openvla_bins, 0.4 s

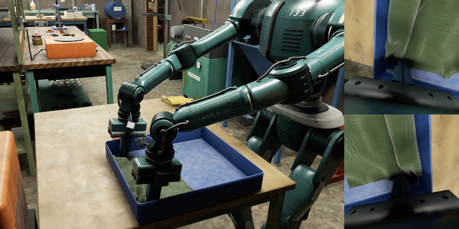R -155 131 1012, -15 94 32, -90 0 -43, 2. L -52 224 783, -16 94 31, 91 2 41, 2. Base. Camera 518, 2 -93 -37

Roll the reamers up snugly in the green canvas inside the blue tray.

126 128 129 127 129 129 7 126 128 129 128 128 129 7 128 128 128
